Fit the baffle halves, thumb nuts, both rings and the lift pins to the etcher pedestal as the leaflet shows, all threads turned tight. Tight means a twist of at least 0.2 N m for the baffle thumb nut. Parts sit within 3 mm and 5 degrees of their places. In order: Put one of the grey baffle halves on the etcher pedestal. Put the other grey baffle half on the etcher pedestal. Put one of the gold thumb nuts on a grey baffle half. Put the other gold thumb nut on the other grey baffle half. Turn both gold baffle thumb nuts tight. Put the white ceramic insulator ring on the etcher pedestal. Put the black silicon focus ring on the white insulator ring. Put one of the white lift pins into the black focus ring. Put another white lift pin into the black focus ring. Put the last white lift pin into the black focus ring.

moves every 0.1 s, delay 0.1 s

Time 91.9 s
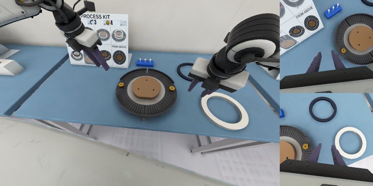C552 R565580314520591535586501449043e618523257 L451568348514595527589500454044e379520291

R525504487511487494500 L473491517508484497500
R523505489510487495500 L473491517509484497500
R521506491509488496500 L473491517510485497500
R515510496506492497500 L473491516509485498500
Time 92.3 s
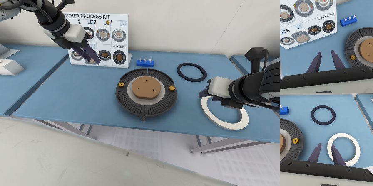C552 R575582309518583553594501467043e629527238 L439564355511590543597500476044e373523283

R508513501503496498500 L472491516509484499500
R503510502 L471492517509484500500
L471492516509484500500
L473491514509485500500
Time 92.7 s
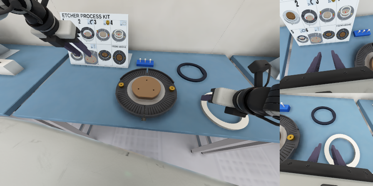C552 R577586310518581556596500471043e630530234 L427560362500583556600500500044e371525279

L476491512509486501500
L482494510507489501500
L488496507504493501500
L494498503
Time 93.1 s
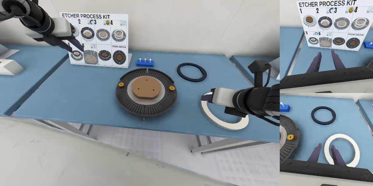C552 R577586310518581556596500470043e630530234 L419558366490577563599500516044e370526278

L498499501
hold
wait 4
R502508503
R504517506
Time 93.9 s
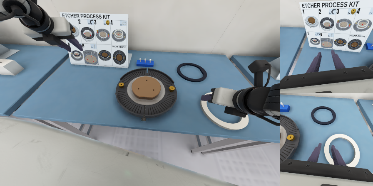C552 R577586310518581556595500470043e630530234 L418557367489577563599500517044e370526278

R505523508
R505524508
R504520506501500501500e499504500
R502515504501500501460e500503499
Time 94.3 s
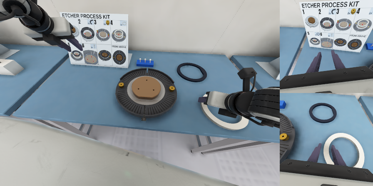C552 R579595313518581556595500470043e630534234 L418557367489577563599500517044e370526278

R501508502500500500460
R500503500500500500460
R500501500500500500467
hold
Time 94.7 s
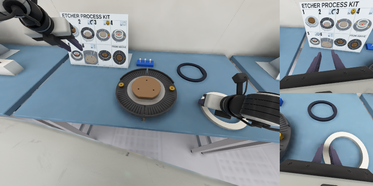C552 R580599314518581556595500470025e630535235 L418557367489577563599500517044e370526278

hold
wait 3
R500491501
R499480501
R496468501500499499500
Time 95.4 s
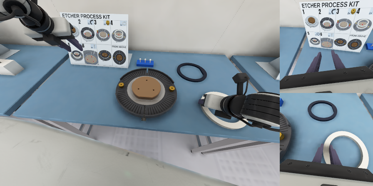C553 R579597314516581556595501470025e630534234 L418557367489577563599500517044e370526278

R489462501500496499500
R474467502501491499500
R460476503501486498500e492486523
R453483503500484498500e487486530
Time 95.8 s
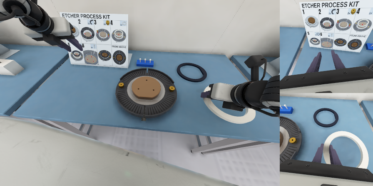C552 R574584314512581557597502476025e629530236 L418557367489577563599500517044e370526278

R451486503500484499500e485490531
R450488503500483499500e485492530
R450489502501483499500e482492530
R449490501501483499500e480493530
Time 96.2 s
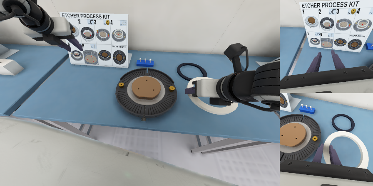C552 R549578316497581558600501505025e621524253 L418557367489577563599500517044e370526278

R449492501500483499500e478494530
R450493502500483499500e478494528
R449494502501483500500e475495527
R449495501501483500500e474497526
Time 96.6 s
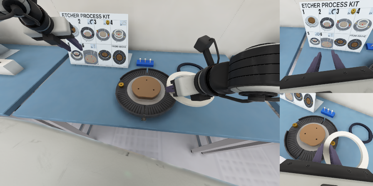C553 R527575316482581555595501530025e611522265 L418557367489577563599500517044e370526278

R449497500501483499500e473496525
R451498501501483499500e472498523
R453499501501484499500e472499521
R460499500501487500500e475500517
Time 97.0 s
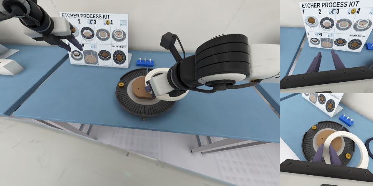C553 R505574317468581549584501554025e599521275 L418557367489577563599500517044e370526278

R468499500501489500500e478501513
R476501501501492500500e485501509
R483505500501495499500
R491507500502497499500
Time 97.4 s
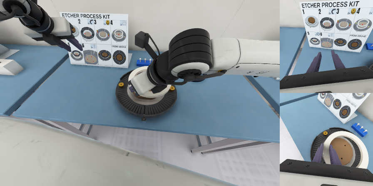C553 R491575317460581543575502566025e592522280 L418557367489577563599500517044e370526278

R496508500
R499506500501499500500
R500504499
R501502500501500499500
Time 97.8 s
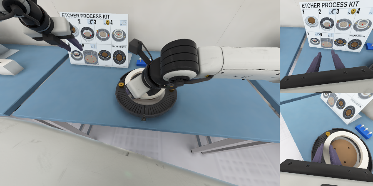C553 R489578317459581542573501568025e592525280 L418557367489577563599500517044e370526278

hold
hold
R501499500502500499500
hold
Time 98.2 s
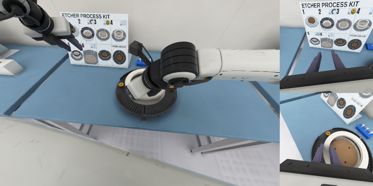C553 R489579317459581542573501568025e591525280 L418557367489577563599500517044e370526278

hold
hold
R501499500500500500500
R502499500499500501500
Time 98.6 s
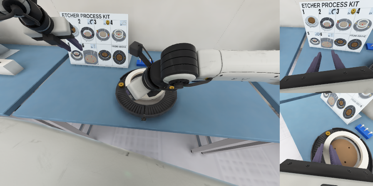C553 R489579317459581543573501568025e592525280 L418557367489577563599500517044e370526278

R502500499498500502500
R502501499498500503500
R502502499498501502500
R501503499
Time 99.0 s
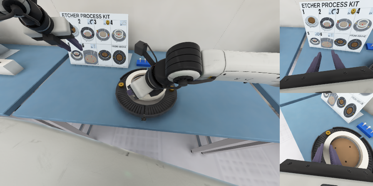C553 R490580316456581539573508568025e594527279 L418557367489577563599500517044e370526278

R501503500
R501503500
R501503500
R500503500
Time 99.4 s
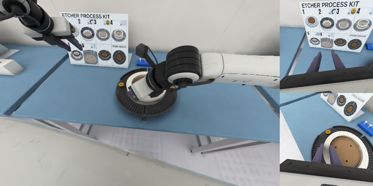C553 R490582317456581539574508567025e594528279 L418557367489577563599500517044e370526278

R500504500500500500510
R500503500500500500508
hold
hold
